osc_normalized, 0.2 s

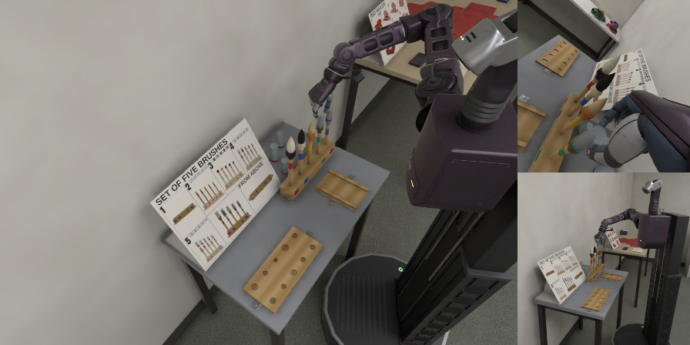R 348 -345 255, 0 0 -100, 68 73 0, 16, tips 13 20 104, 14 60 105, 6 38 53, -9 36 47, -19 35 43. Base. Camera 347 572 1058, 16 -61 -77, -98 -17 -7

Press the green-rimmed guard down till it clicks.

[-0.002, 0.001, 0.055, -0.010, -0.001, 0.000, 0.56, 0.000, 0.000, 0.000, -0.007, 0.006, 0.000, 0.000, 0.006, 0.019, 0.000, -0.006, 0.013, -0.003, -0.007, 0.015, 0.000, 0.000, 0.000]
